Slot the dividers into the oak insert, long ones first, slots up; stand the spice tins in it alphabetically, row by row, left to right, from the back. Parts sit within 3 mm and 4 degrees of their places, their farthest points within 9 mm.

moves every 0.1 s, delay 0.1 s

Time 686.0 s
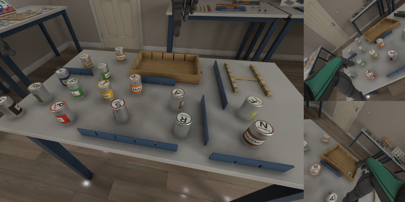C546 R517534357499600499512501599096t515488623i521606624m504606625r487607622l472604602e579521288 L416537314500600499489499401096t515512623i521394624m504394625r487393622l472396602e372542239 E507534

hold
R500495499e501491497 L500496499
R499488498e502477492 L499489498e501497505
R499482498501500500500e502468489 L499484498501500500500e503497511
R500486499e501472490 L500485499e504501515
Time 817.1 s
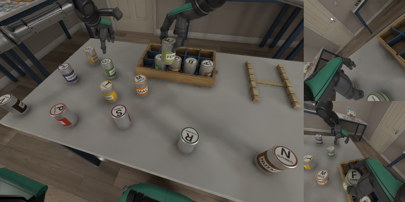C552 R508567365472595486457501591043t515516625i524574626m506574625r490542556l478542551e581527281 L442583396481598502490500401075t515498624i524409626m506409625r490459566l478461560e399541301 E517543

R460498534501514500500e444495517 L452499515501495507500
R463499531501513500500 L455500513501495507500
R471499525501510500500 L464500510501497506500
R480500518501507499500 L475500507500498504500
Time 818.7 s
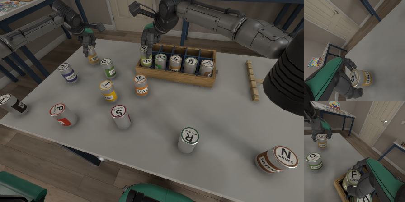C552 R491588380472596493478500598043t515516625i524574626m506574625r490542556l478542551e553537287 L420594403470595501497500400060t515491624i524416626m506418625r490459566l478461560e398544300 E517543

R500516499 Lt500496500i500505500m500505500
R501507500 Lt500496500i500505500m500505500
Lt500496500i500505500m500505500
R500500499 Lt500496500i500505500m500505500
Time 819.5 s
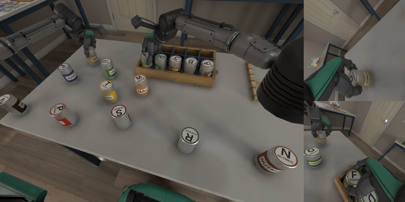C552 R491592380472596494478500598043t516516625i524574626m506574625r490542556l478542551e553539287 L420594403470595501496500400047t515487625i524426626m506425625r490459566l478461560e398544300 E517543

R499501501501500499500 Lt501484498i499505499m500506499r500500497l501500497
Lt501484498i499507499m500507499
Lt501485498i499509499m500508498r500500497l501500497
Lm500509498r500500497l501499497
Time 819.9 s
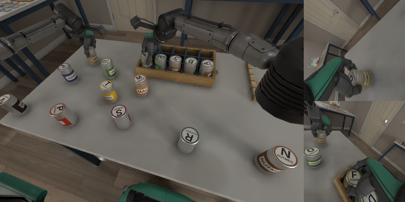C552 R491592381473596494478500598043t516516625i523574626m506574625r490542556l478542551e552539287 L420594403470595501496500400044t515484624i524425626m507426626r490460563l479461557e398544300 E517543

hold
Rt500512498i500495499m499494499r499501500 Lt500485498r500500497l500500498
Rt500504500i500498500m500498500r500501500 Lm499507498l500500498
Rt500499500i500501500m500501500r500499500 Lr500499497l500500498
Rt500499500i500501500r500499500
Rt500499500i500502500m500502500 Lr500499498l500499498
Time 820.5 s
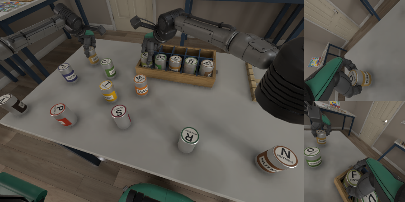C552 R491592381473596494478500598046t516514625i524575626m506575626r490542556l478542551e552539287 L420594403470595501496500400043t515484624i523426626m506427625r490459558l479460553e398544300 E517543

Rt500498500i500503500m500503500
Rt500495500i500507500m500507500r500500501l500499501
Rt500492500i500510500m500509500r500498503 Lr500499499l500499499
Rt500496500r500499506l500499504
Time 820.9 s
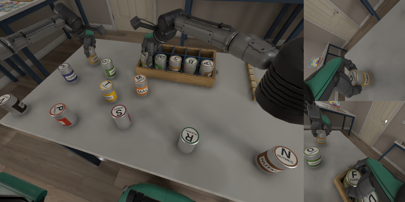C552 R491593381473596494478500598055t516510625i524580626m506580626r490542557l478541551e552539287 L420594403470595501496500400043t515484624i523426626m506427625r490459557l478459551e398544300 E517543

Rr500499504
Rr500500503l501499506 Lr499499499
Rr500500502l500500503
Rr500500502l500500503
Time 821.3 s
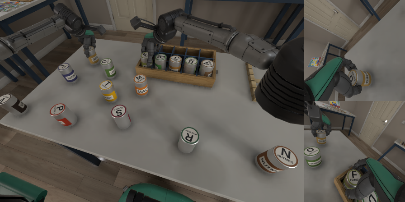C552 R491592381473596494478500598063t516507625i524586626m506585626r490540562l478540557e552539287 L420594403470595501496500400043t515484624i523426626m506427625r490458556l478459551e398544300 E517543

Rr500500502l500500502
Rr500500502
R501498498499500502500r500500502
R501496497r500500502l501499501
R501497497500499502500
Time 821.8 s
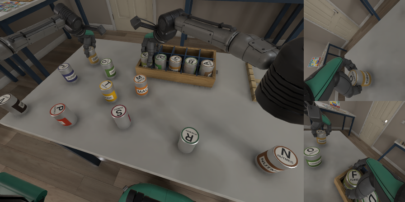C552 R491592380472596494478500598063t516507625i524586626m506585626r490540565l478540559e554539287 L420594403470596501496500400043t515484624i523426626m506427625r489457556l478459550e398544300 E517543

hold
hold
hold
Rt499504500i500496500m500495500
hold
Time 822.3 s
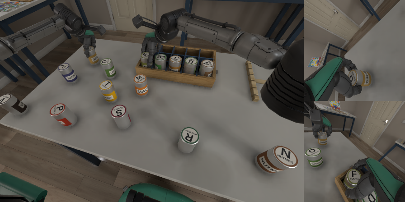C552 R491592380471595494477500597063t515508625i524586626m506585626r490540566l479539560e555539287 L420594403470595501496500400043t515484624i523426626m506427625r489457556l478459550e398544300 E517543

Rt500504500m500495500
Rt500504500i500496500m500494500
Rt500504500i500496500m500494500
Rt500504500i500495500m500494500
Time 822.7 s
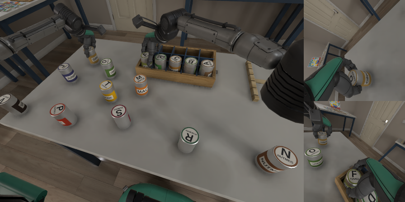C552 R491592380471595494477500597052t515513625i524580626m506578626r490540566l479539560e555539287 L420594403470595501496500400043t515484624i523426626m506427625r489457556l478459550e398544300 E517543

Rt500504500i500495500m500494500
Rt500499500i500494500m500499500
Ri500494500
Rt500501500i500498500m500498499
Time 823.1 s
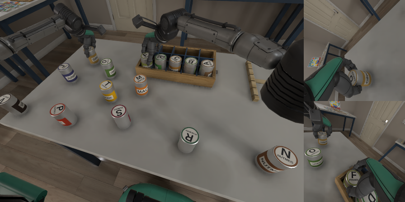C552 R491592380471595494477500597047t515513625i524575626m506575626r490540566l479539560e555539287 L420594403470595501496500400043t515484624i523426626m506427625r489457556l478459550e398544300 E517543

Rt501509499i500498499m500495498r500500499l500500499
Rt501515498i499495499m500493498r500500497l500500497
Rt501517497i499493498m500492498l501500497
R500499500t501516498r500500497
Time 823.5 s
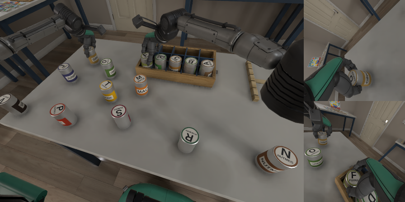C552 R491592380471595494477500597044t515515624i524574626m506574625r490540564l479539558e555539287 L420594403470595501496500400043t515484624i523426626m506427625r489457556l478459550e398544300 E517543

Ri499492499m500491498r500500497l501501497
Ri499492499r500500497
Rr500500497l500500498
Rr500500497l500500498
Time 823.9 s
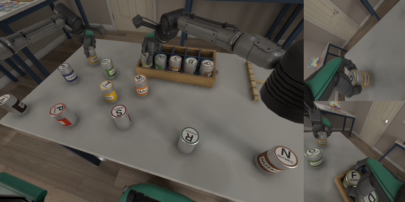C552 R491592380471595494477500597044t515515624i524573626m507573625r490540561l479540555e555539287 L420594403470595501496500400043t515484624i523426626m506427625r489457556l478459550e398544300 E517543

hold
hold
R500500501501501499500r499501498l500501498
R500500503502501499500 Lt499485498m500508498
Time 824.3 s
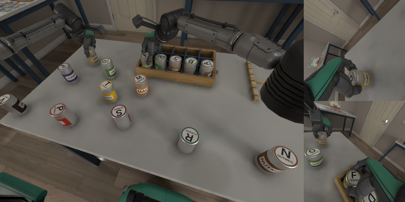C552 R491592380471596494478499598044t515515624i524573626m507573625r490540558l479540553e555539287 L420594403470595501496500400043t515484624i523426626m506427625r489457556l478459550e398544300 E517543

R500500502502501500500
Rt500516498r500502499l500501499
hold
R500500500
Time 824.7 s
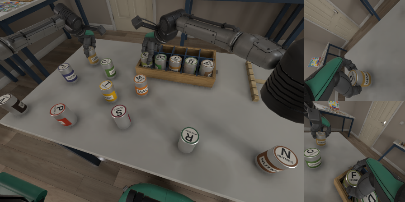C552 R491592381471596496479497598044t515515624i524573626m507573625r490542556l478541551e555539287 L420594403470595501496500400043t513485624i523426626m506427625r489457556l478459550e398544300 E517543

Lt502484498i500507499
Rt500512498i499495499m500494498r500501500
Rt500504500i500498500m500498500r500501500
R500501500t500499500i500501500m500501500r500499500
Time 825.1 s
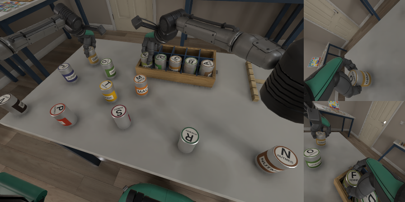C552 R491592381471596496479498598045t515514624i524574626m507573625r490543556l478542551e555539287 L420594403470595501496500400043t514485624i524426626m506427625r489457556l478459550e398544300 E517543

Rt500499500i500501500m500501500r500499500
Rt500498500i500502500m500502500
Rt500498500i500502500m500502500
R500499500t500495500i500507500m500507500r500500501l500499501
R500492500t500491500i500512500m500512500r500498503
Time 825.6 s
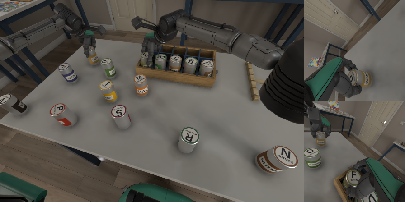C552 R491592381471596496479498598050t515511624i524576626m507576626r490542556l478541551e554539287 L420594403470595501496500400043t514485625i524426626m506427625r489457556l478459550e398544300 E517543

R500484499t500490500i500514500m500514500r500499506l500498505 L500498500
R501477499t500494500l501499504 L501491500
R502476498500499500500t500498500r500500503 L503482499
R506483492500497499500r500500502l501500504 L512475497500504500500
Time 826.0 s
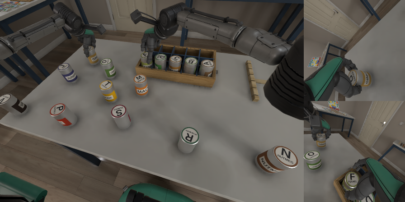C552 R491585381471596496479497598074t515502624i524591626m507591626r490541562l478539555e556536287 L420592403470596501496500400043t514484625i524426626m506427625r489457556l478459550e398543300 E517543

R512491485501494499500r500500502 L524473495500508500500
R521496475501491498500r500500502l500500503 L538475492500512500500
R528498465501488498500r500500502 L548480490500515500500e503493503
R532499460501486497500r500500502 L551483489500517500500
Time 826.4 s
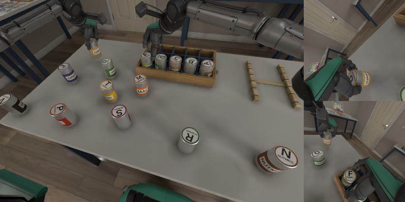C552 R497582373474596494469497595075t515502624i524591626m507591626r490540564l479539559e573534284 L432582400471596505483500401043t514484625i524426626m506427625r489457556l478459550e399541301 E517543

R533499458501485497500 L552483489500517500500
R533499457501484497500 L551484489500517500500t502484497i499508498
R534500457501484496500 L551484490500517500500
R534500457501484496500 L551484490500517500500
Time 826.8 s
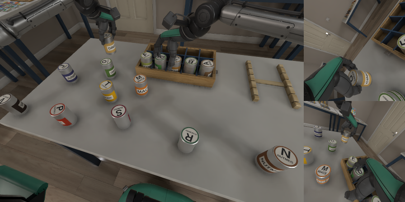C552 R511582355480598492449497586075t515502624i524591626m507591626r490540566l479539559e594535274 L454575396473595512459500409043t514484624i524426626m506427625r489457556l478459550e403540305 E517543

R534500457500484497500 L552484490500517500500e516495511
R534501457501484497500 L551484489500517500500
R534501457501484497500e532502466 L551486489500517500500
R534501457501484497500e529501465 L552492489500517499500
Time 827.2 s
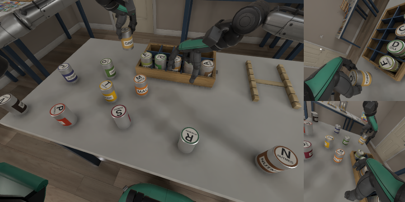C552 R526582337486599490431497572075t515502624i524591626m507591626r490540566l479539559e609537261 L476569392476595519437500422043t515484624i524426625m506427625r489457556l478459550e411538310 E517543

R534500457502485497500 L553497490500518499500
R534501457502485497500 L553500490500518500500
R534500457501484497500 L553499490500517500500
R534501456501484497500 L552499489500517500500e530499510
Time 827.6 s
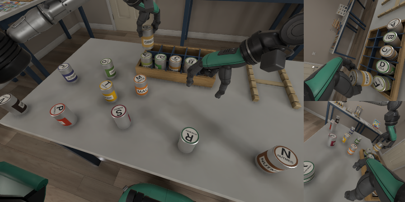C552 R540582319492599491417498555075t515502624i524591626m507591626r490540566l479539559e619538244 L499568388482595524419500441043t515484624i524426625m506427625r489457556l478459550e423539315 E517543

R534501456502484497500 L552499489500518499500e531498509
R534501456502484498500 L553499489500518499500e534499508
R534501457502484498500 L553500490500517500500e538500507
R535500457502485498500 L553499490500517500500e541498505
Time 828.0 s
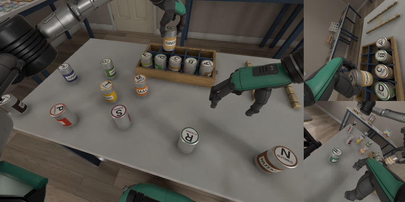C552 R555583300497600494406499534075t515502624i524591626m507591626r490540566l479539559e625538224 L522568384489596527407500464043t515484624i524426625m506427625r489457556l478459550e438538319 E517543

R535501457502485498500 L551499490500517500500
R533501458502485499500 L544500491501515499500
R531500460502485499500 L537504492501513499500
R524500469501488499500 L534513494500512499500
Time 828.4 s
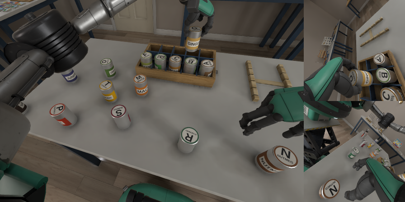C552 R568583283499600498401499513075t515502624i524591626m507591626r490540566l479539559e625536204 L542568380496596529401500486043t515484624i524426625m506427625r489457556l478459550e454538319 E517543

R517500478500492499500 L533521494500511500500
R509500489 L527522496500509500500
L520515497501507500500
R500500500 L510507498
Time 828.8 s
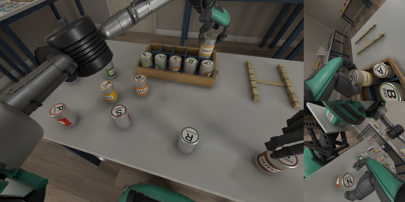C552 R575583275499600500400499504075t515502624i524591626m507591626r490540566l479539559e624535198 L555576378500596529400500501043t515484624i524426625m506427625r489457556l478459550e466541316 E517543

R500500500500499500500
hold
R500499500500500500500
L500501500
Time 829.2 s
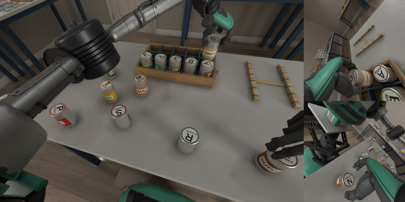C552 R575583275499600499400499503075t515502624i524591626m507591626r490540566l479539559e624535198 L557577377501595530400500503043t515484624i524426625m506427625r489457556l478459550e467541316 E517543

R500500500 L499509500499500499500
L498519499
L497528500
L499531500
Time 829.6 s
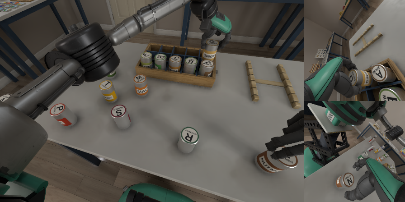C552 R575583275499600499400499503075t515502624i524591626m507591626r490540566l479539559e624535198 L556583377502596529400501503043t515484624i524426625m506427625r489457556l478459550e466545316 E517543

L500525500
L501516499e500504499
L500508499
hold
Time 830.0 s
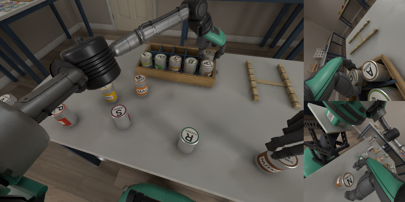C552 R575583275499600499400499503075t515502624i524591626m507591626r490540566l479539559e624535198 L557593377501596529400501503043t515484624i524426625m506427625r489457556l478459550e466548315 E517543

hold
L499500500499500500500
hold
hold
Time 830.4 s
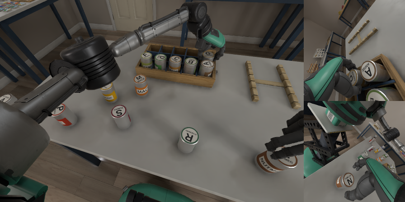C552 R575583275499600499400499503075t515502624i524591626m507591626r490540566l479539559e624535199 L556593377502596528400501503043t515484624i524426625m506427625r489457556l478459550e466548316 E517543

Lt501489499i499506499m500506498
L500501500t500496500i500502500m500502500
Lt500501500i500499500m500499500
Lt500501500
Lt500501500i500498500m500498500
L500499500t500502500i500497500m500497500
L500492500t500505500i500493500m500493500r500501501l500501501
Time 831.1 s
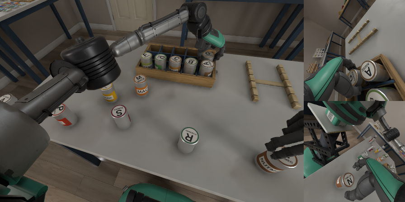C552 R575583275499600499400499503075t515502624i524591626m507591626r490540566l479539559e624535199 L556593377502596528400501503048t514487624i524424625m506425626r489457556l478459550e466548315 E517543

L500483500t501510500i500489500m500488500r500501502l501503503
L499476500t501511500i500487500m500487500r500502506l500501504
L497475499500499500500t500506500r500501504l501501503
L491481499499497500500i500496500l501500506
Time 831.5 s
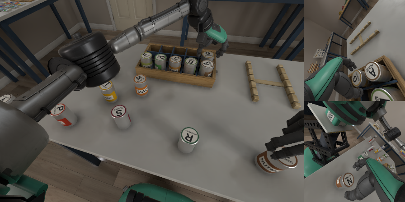C552 R575583275499600499400499503075t515502624i524591626m507591626r490540566l479539559e624535199 L556586377502596528400501503071t515497624i524411626m506411626r490459560l478460554e465545316 E517543

L482490499498494500500r500500502
L469496500497489500500
L458499499495486500500r500500502
L450501498494484499500r500500502l500500501e449502503
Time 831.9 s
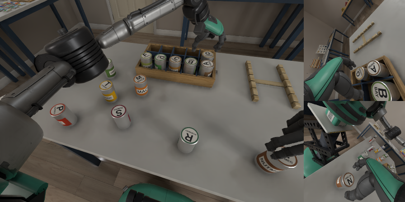C552 R575583275499600499400499503075t515502624i524591626m507591626r490540566l479539559e624535199 L546582377498597525400501491074t515498624i524409626m506409626r490459563l479461559e452546318 E517543

L447500497494482499500r500500502
L447500497494482498500r500500502
L447500498494482498500r500500502
L447500498494482498500
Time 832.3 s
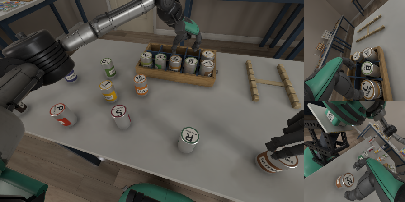C552 R575583275499600499400499503075t515502624i524591626m507591626r490540566l479539559e624535198 L524582376496599517406502466074t515498624i524409626m506409626r490459565l478461560e430546316 E517543

L447499498494482498500
L447500498494482498500e459496484
L447500499494482497500e460495482
L447500498495482496500e461495479
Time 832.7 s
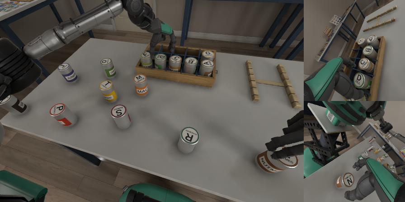C552 R575583275499600499400499503075t515502624i524591626m507591626r490540566l479539559e624535198 L501582375496600507419501442074t515498624i524409626m506409626r490459566l478461560e412546310 E517543

L447501498495482496500
L447499498496483496500
L446500497496483496500
L446500497496482496500
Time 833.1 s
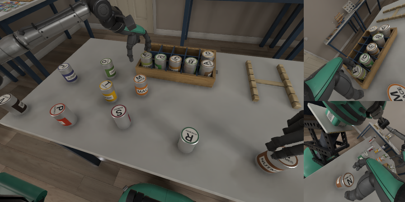C552 R575583275499600499400499503075t515502624i524591626m507591626r490540566l479539559e624535198 L479582374502600501437502423074t515498624i524409626m506409626r490459566l478461560e396544299 E517543

L446500498496482496500
L447501498496482495500
L447500498497482495500
L446500497498482495500
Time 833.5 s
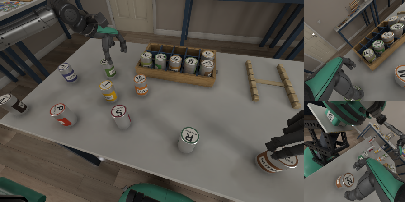C552 R575583275499600499400499503075t515502624i524591626m507591626r490540566l479539559e624535198 L456582373509600497460501408074t515498624i524409626m506409626r490459566l478461560e385540286 E517543

L446500497498482495500
L446500497498482495500
L447500497499482494500
L446500497499482494500
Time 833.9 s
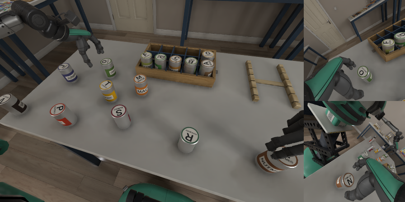C552 R575583275499600499400499503075t515502624i524591626m507591626r490540566l479539559e624535198 L433582371518598498486501401074t515498624i524409626m506409626r490459566l478461560e378535272 E517543

L446501496499483494500
L448500496500483495500
L452500497501484495500e495494479
L462500498501487496500
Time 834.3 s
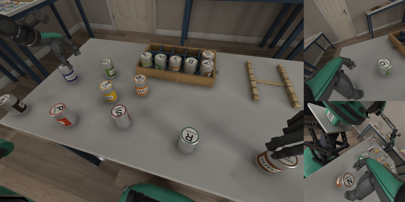C552 R575583275499600499400499503075t515502624i524591626m507591626r490540566l479539559e624535199 L411583370526597503512500401074t515498624i524409626m506409626r490459566l478461560e375530262 E517543

L474500498500491497500
L486501499
L496500500500498500500
L500500500
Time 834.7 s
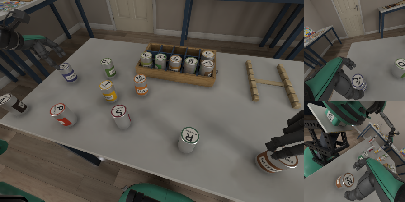C552 R575583275499600499400499503075t515502624i524591626m507591626r490540566l479539559e624535198 L402583370529595507523500403074t515498624i524409626m506409626r490459566l478461560e375529259 E517543

hold
L500501500t500497500i500502500m500503500
L500506500t500495500i500504500m500505500
L500512500i500504500
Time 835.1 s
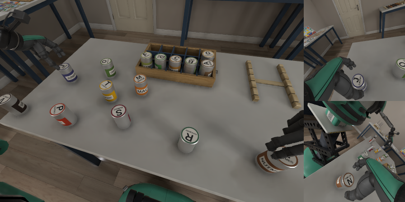C552 R575583275499600499400499503075t515502624i524591626m507591626r490540566l479539559e624535198 L402583370529596507523500403071t515496624i524410626m506411626r490459566l478461560e375529259 E517543

L500519500t500495500i500504500m500505500
L500523500t500496500i500504500m500505500
L500521500t500496500i500504500m500505500
L500515501t500496500i500505500m500505500
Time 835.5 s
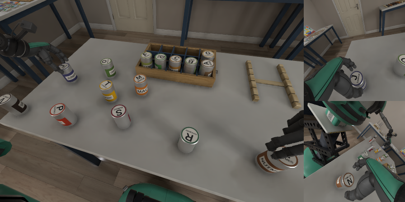C552 R575583275499600499400499503075t515502624i524591626m507591626r490540566l479539559e624535198 L402591370529596507523500403060t515491624i524415626m506417626r490459566l478461560e375530261 E517543

L500508500t500496500i500505500m500506500
Lt500496500i500505500m500506500
Lt500496500i500505500m500506500
Lt500496500i500505500m500506500
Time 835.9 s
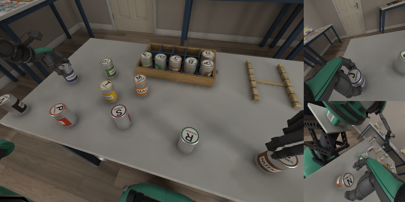C552 R575583275499600499400499503075t515502624i524591626m507591626r490540566l479539559e624535198 L402594370529596507523500403049t515486624i524421626m506424626r490459566l478461560e375530261 E517543

Lt500501500i500506500m500501499
Li500506500
L500498500i500506500
L500491500t500495500i500501500m500502500
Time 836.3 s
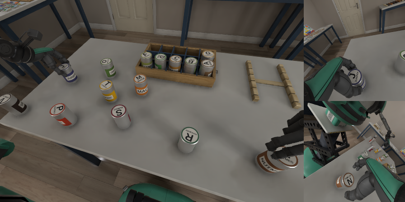C552 R575583275499600499400499503075t515502624i524591626m507591626r490540566l479539559e624535198 L402594370529596507523500403047t515488625i524427626m506425625r490459566l478461560e375530261 E517543

L503481500t501488499i499502499m500505499r500500498l501500498
L513471501t502483498i499505499m500507499r500500497
L525466502500499500500i499507498m500507498l501500497
L537466503500498500500t501484498i499509498m500509498r500500497
